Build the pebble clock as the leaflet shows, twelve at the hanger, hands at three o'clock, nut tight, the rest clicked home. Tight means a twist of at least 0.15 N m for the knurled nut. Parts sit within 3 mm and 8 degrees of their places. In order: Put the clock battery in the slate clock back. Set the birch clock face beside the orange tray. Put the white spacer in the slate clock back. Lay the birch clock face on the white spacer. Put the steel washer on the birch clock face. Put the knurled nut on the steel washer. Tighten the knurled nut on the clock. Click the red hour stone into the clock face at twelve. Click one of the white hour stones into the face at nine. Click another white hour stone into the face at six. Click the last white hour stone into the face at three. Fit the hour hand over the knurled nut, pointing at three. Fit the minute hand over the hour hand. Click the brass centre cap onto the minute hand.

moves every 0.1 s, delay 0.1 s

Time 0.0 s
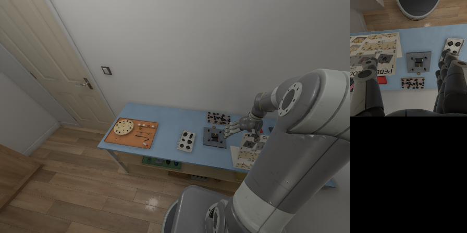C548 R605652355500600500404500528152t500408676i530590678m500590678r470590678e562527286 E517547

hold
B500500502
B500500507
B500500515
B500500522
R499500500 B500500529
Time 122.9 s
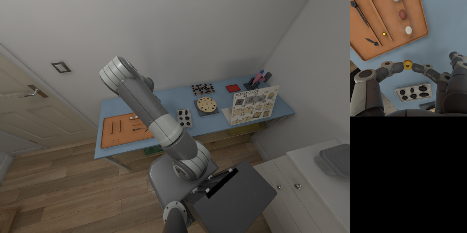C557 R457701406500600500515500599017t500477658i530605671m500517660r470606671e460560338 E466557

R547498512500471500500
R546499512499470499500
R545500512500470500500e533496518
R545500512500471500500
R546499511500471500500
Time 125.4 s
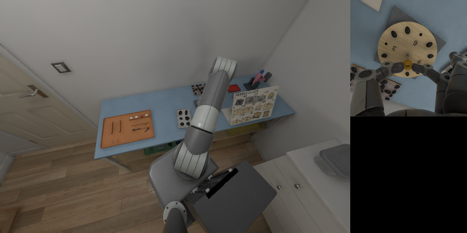C557 R580708438500600499424500435017t500477658i530605671m500517660r470606671e555577365 E466557

hold
R499500500500500500500
hold
hold
R500501498
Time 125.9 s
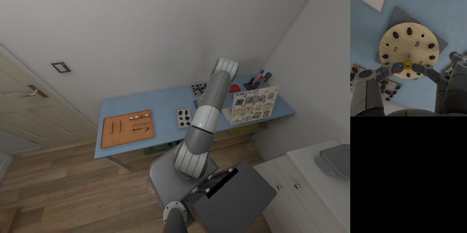C557 R580708438501600500425501434017t500477658i530605671m500517660r470606671e556577365 E466557

R500502497499500501500
R501502498
R500502499
R499502499
hold
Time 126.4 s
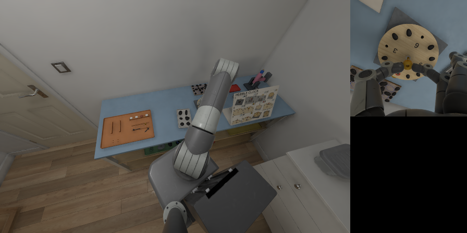C557 R580709438500600499425500434017t500477658i530605671m500517660r470606671e556578365 E466557

R500502499
R500504500
R500506500
R500507500
R500508500
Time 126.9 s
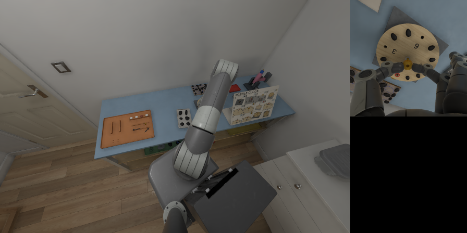C557 R580710438500600499425499434017t500477658i530605671m500517660r470606671e556579365 E466557

R500508500
R500507500
R500506500
R500505500
R500504500
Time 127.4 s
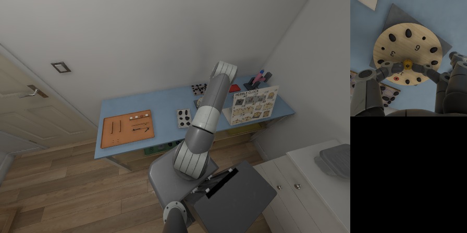C557 R580715437500600499425499434017t500477658i530605671m500517660r470606671e557582366 E466557

hold
hold
R500500500500506500500
R500500501500514500500
R500500501500531500500i500501499m500496499r500501499
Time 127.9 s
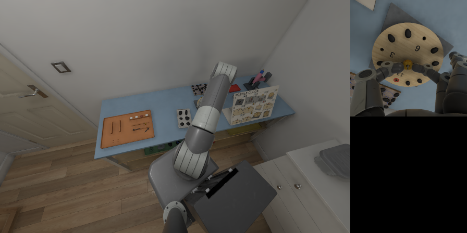C557 R580716437500600499424499435017t500477658i530605671m500517660r470606671e557583367 E466557

R500500501500548500500i500502499
R500500501500554500500t500502499i500503499r500502499
R500500501500555499500r500502499
R501500500500555499500i500501499r500502499
R501500500500555500500i500501499e480503508
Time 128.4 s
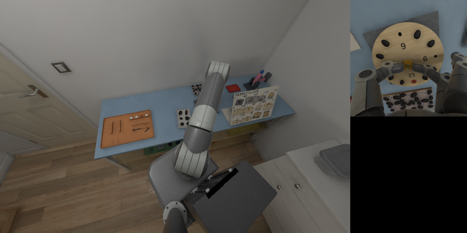C557 R580716438499600500402500519017t500478658i530609669m500517661r470608669e550583370 E466557

R501501500500555500500
R501501500499555499500r500501499
R501501500499555500500
R501501499500555500500
R501501499500555499500
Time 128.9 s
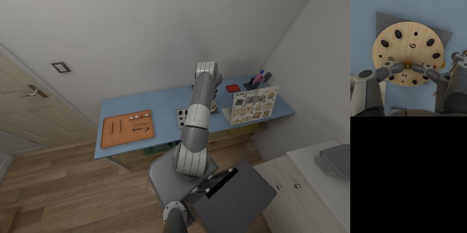C557 R581716438499600500470500595016t500477658i530609668m500517661r470609668e540586373 E466557

R501501499499555500500
R501501498499555500500
R501501498500555500500
R500501498500555499500
R500501498499555499500
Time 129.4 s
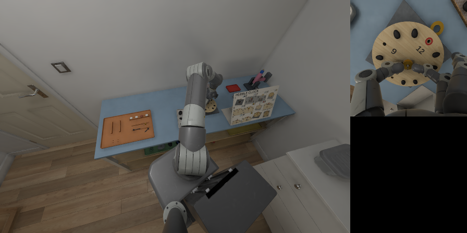C557 R581716438499600500570501571016t500477658i530609668m500517661r470610668e530590376 E466557

R500501498499554500500e481515505
R499501498500554500500
R499501499500554500500
R499501499500553500500
R499501499500552500500i500501499m500496498r500501500
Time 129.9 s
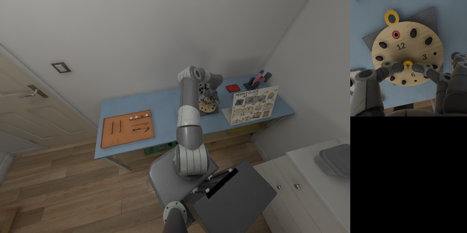C557 R581717438499600500596500472017t500477658i530609668m500517661r470610668e521597379 E466557

R499501499499552500500
R499501500499552500500
R499501500500552499500
R499501500500552499500e488518502
R499501500500551500500
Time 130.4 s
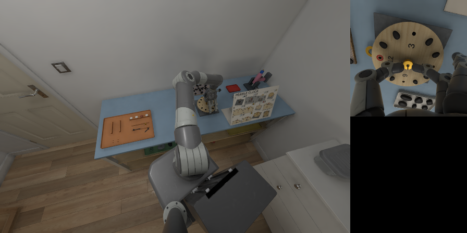C557 R581717438500600500526500403017t500477658i530610668m500517661r470611668e514605380 E466557

R499501500500542500500
R500501500500529500500
R500501501500516500500
hold
hold
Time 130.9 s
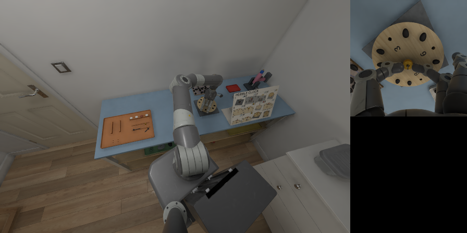C557 R581717438500600500458500409017t500477658i530610667m500517661r470611668e510610380 E466557

R500500500500500500500
hold
hold
hold
R500500500500499500500t500501500
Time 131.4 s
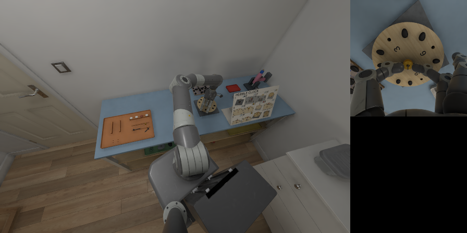C557 R581716438500600500457500410017t500478658i530610667m500517660r470611668e510610380 E466557

R500501500500498500500m500498499
R500501500500495500500t500499500m500501500
R500500500500490500500t500498500m500502500
R501500500500474500500t500496500m500504500
R501500500500457500500t500496500i500501499m500506500r500501499
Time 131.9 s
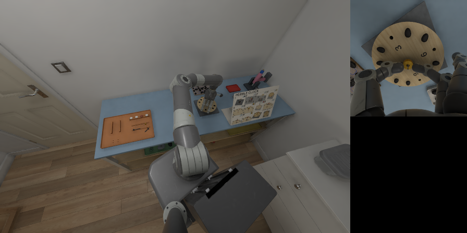C557 R581717437500600500471500404019t500476658i530610667m500518660r470611668e510610380 E466557

R501500500500451500500t500498500i500507495r500507495
R500500500500450500500i500510493r500510492
R500500500500449500500i500511492m500501500r500510492
R500499500500448500500r500507494e510488499
R500499500500447501500t500501500i500505496r500505496
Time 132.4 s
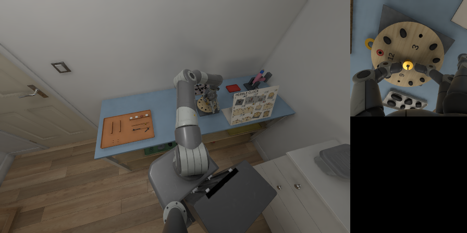C557 R581717438500600500554500416027t500474658i530620661m500524660r470619661e516602379 E466557

R500500500500448501500
R500500501500448500500
R500500500500447500500
R500500500500447501500
R500500500500447501500
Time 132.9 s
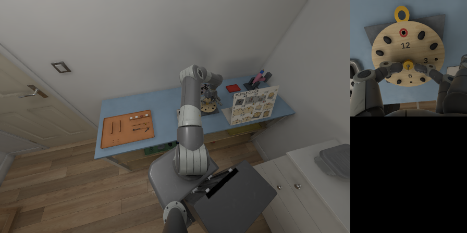C557 R581717438500600499600500504026t500474658i530625657m500524660r470625657e524595378 E466557

R500500500501446500500e514489496
R499499500501445500500
R499500500500445500500
R500500500500445500500
R500500500500445500500
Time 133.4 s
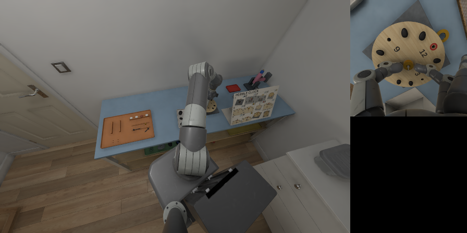C557 R581717438500600500534500594026t500474658i530625657m500524660r470625657e533588375 E466557

R500499500500445500500
R500500500500445500500
R500501499500445501500e516497495
R500500500500445501500
R499499500500445500500
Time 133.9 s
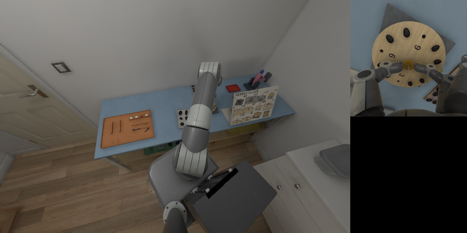C557 R581717438499600500441500581026t500474658i530625657m500524660r470625657e543585372 E466557

R500500499500445500500
R500500499500445500500
R500500499500445500500
R500500499500445500500
R500500500500451501500
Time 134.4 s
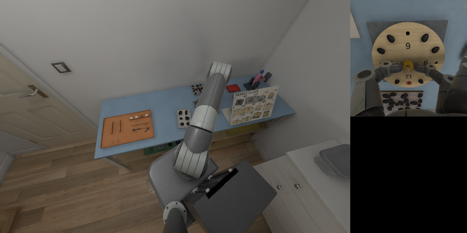C557 R580717438500600499403500474026t500475658i530625657m500524660r470625657e553584368 E466557

R500500500500466501500
R500501500500482500500
R499501500500493500500
hold
hold
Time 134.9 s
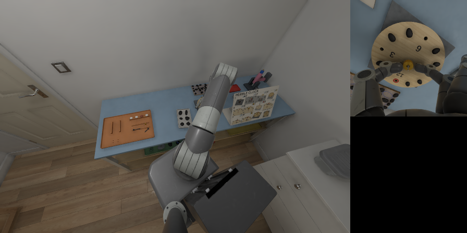C557 R580717438500600499425499434026t500475658i530625657m500524660r470625657e558584367 E466557

Rt500505500m500495500
hold
R500499499500501500500m500495500
Rt500499500m500499500
R500500499500501500500t500500499i500497503m500497498r500498502
R500501500500502500500i500493506r500496504
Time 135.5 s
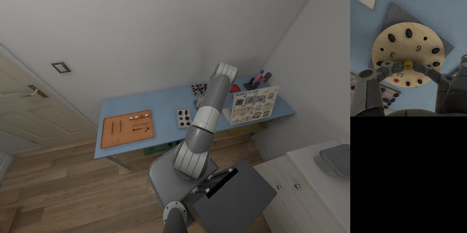C557 R581717438500600499424499435019t500477658i530625657m500520661r470625657e558584366 E466557

R500500500500504500500t500502499m500497498r500495505
R500500500500509500500m500497499r500495504
R499500500500527500500i500495504r500496503
R499500501500546500500i500495504
R500501501500555500500r500501499
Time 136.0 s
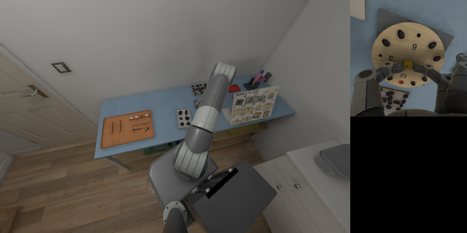C557 R580717438499600500407499462018t500478657i530616664m500518659r470615666e556584367 E466557

R500501501500556499500m500498500e480501508
R500501500499555499500
R500501500499555500500
R501501500500555500500
R501501500500556499500
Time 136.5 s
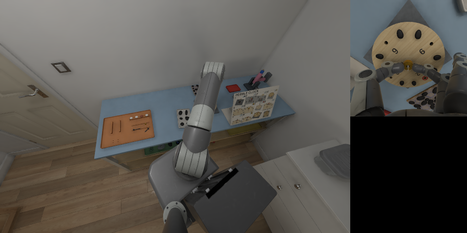C557 R580717438499600499424500565017t500478657i530613666m500518660r470613667e547584371 E466557

R501501500500556499500e479506508
R501501500500555500500
R501501499500555500500
R501501499499555500500
R501501499499555500500
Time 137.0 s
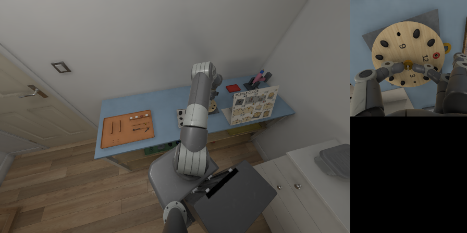C557 R581717438500600500522500598017t500478658i530613666m500518660r470613667e536587374 E466557

R501502499500555500500
R501502499500555499500
R500501499499555499500e480514506
R500502499499555500500
R500502499500553500500
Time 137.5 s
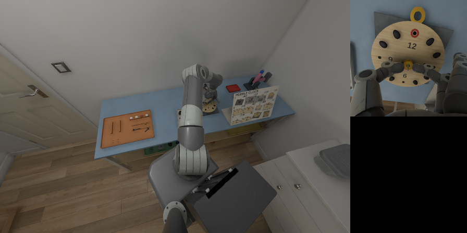C557 R581717438500600499596500527018t500478658i530613666m500518660r470613667e526593377 E466557

R500501499500552500500
R500502499500553500500
R499502499500553499500
R499502499499553499500e484516502
R499502499499552500500
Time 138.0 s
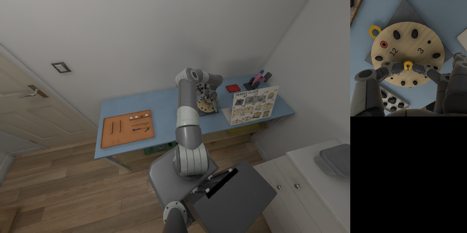C557 R581717438500600500578500438018t500477658i530613666m500518660r470613667e518600379 E466557

R499502499500552500500
R499502500500552500500e488517501
R499502500500551500500
R499502500500544500500
R499501500499531500500
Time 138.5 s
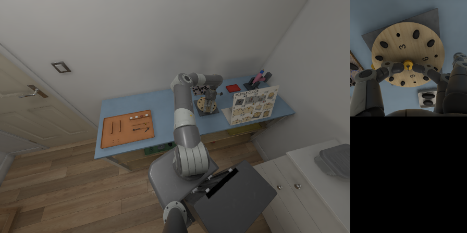C557 R581717438500600500480500402018t500478658i530613666m500518660r470613667e512608380 E466557

R499501500499517500500
R500502500500506500500
hold
hold
Rt500501500m500499500r500502498
R500501500500498500500t500501500m500499500r500501500
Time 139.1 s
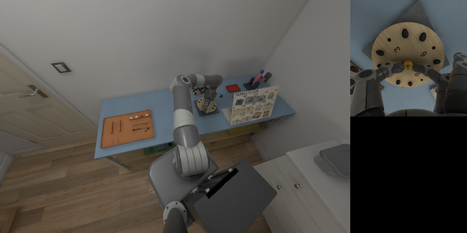C557 R581717438500600500458500409018t500478657i530613666m500519660r470613667e511611380 E466557

R500501500500495500500t500498500m500501500
R500502500500490500500t500497500m500503500r500502499
R500501500500473500500t500496500m500504500r500501500
R500500500500457500500e507489500
R500499499500451500500t500499500i500503498m500502500r500503498
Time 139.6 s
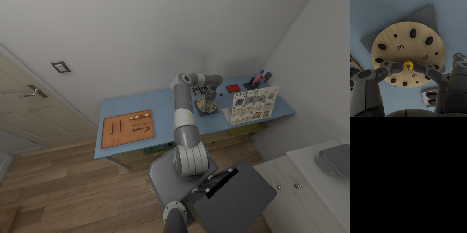C557 R581718438500600500488500401023t500475658i530613666m500522660r470613667e512609380 E466557

R500500499500450500500i500507494r500508494
R501500500500449500500i500508493r500509493
R501499501500448501500i500505496r500507494e512489499
R500499500500447501500i500507494r500505496
R500500500500447500500i500508493r500503497
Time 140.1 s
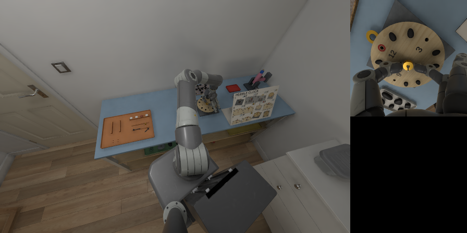C557 R581718438500600499577500436025t500474658i530618663m500523660r470621660e517602379 E466557

R500500500500447500500i500505496
R500499500500448501500i500504496r500502498
R500499500500447501500i500502498
R500500500501446500500i500501499
R499500501501446500500
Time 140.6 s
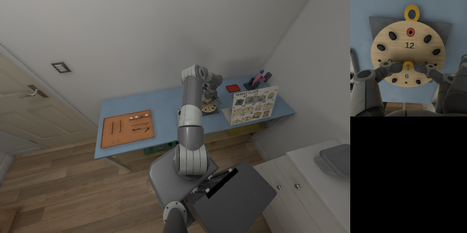C557 R581718438500600500594500535025t500474658i530625657m500523660r470624657e525594378 E466557

R500500500500445500500
R500499500500445500500e515492496
R500499500500445501500
R499500500500445500500
R500500499500445500500
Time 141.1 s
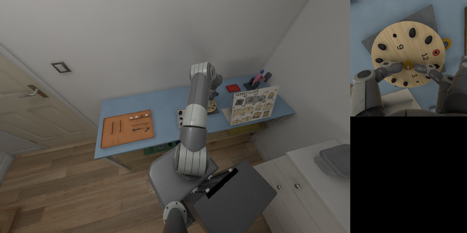C557 R581717438499600500523500597025t500474658i530625657m500523660r470625657e535588375 E466557

R499500500500445500500
R499500500500445500500
R500500499500445500500
R500499499500445500500
R500499500500445501500
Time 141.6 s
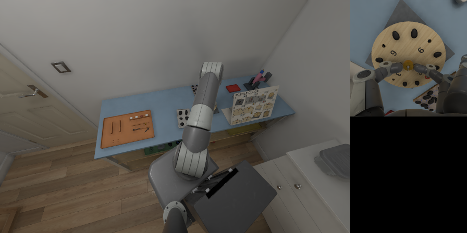C557 R581718438500600500418500557025t500474658i530625657m500523660r470625657e545584371 E466557

R500500500500445501500e515500495
R500501499500445500500
R499501499500445500500
R500500500500452500500
R501499500500467500500
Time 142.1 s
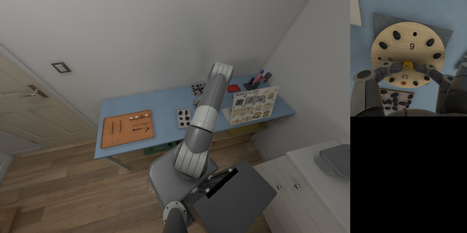C557 R580718438500600499407500464025t500474658i530625657m500523660r470625657e554584368 E466557

R500500500500481500500
hold
R499500500500499501500
hold
hold
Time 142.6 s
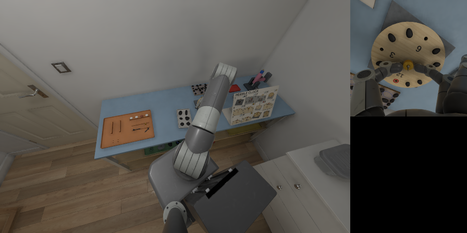C557 R581718438499600499425499434025t500474658i530625657m500523660r470625657e558584367 E466557

Rt500505500m500495500
R500500499500501500500
hold
R500500500500501500500t500499500m500499500
Rt500500499i500496503m500498499r500497503
R500500499500501500500i500493506r500493506
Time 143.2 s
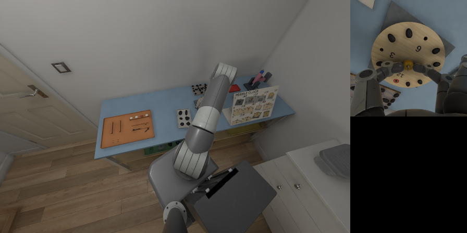C557 R581718438499600499424499435019t500477658i530625657m500520660r470625657e558584367 E466557

R500500500500504500500t500502500i500493506m500497499
R500500500500509500500t500502500i500493506
R500500500500527500500i500494505r500495504
R500500500500547499500i500496503r500495504
R500500500500555499500i500499500
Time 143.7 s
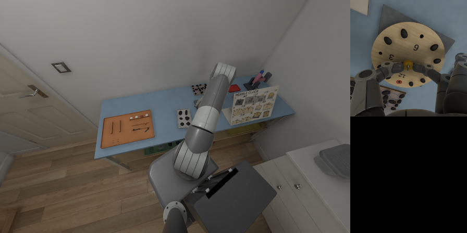C557 R580718438499600500412499453018t500477658i530615665m500519660r470617663e556584367 E466557

R500500500500556500500r500498501
R500501500500555500500i500498501
R500501501499555500500
R500501501499555500500i500497502m500497499r500498501e479506508
R500501500500555500500
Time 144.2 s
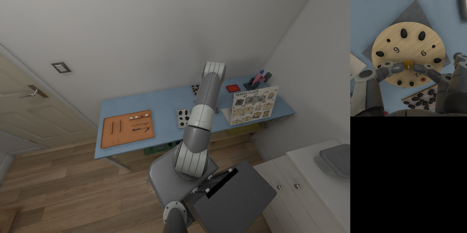C557 R580718438499600500417500556018t500478658i530612667m500519660r470613666e547585371 E466557

R501501500500555499500
R501501500499555499500
R501501500499555500500
R501501499500556500500
R501501499500556500500
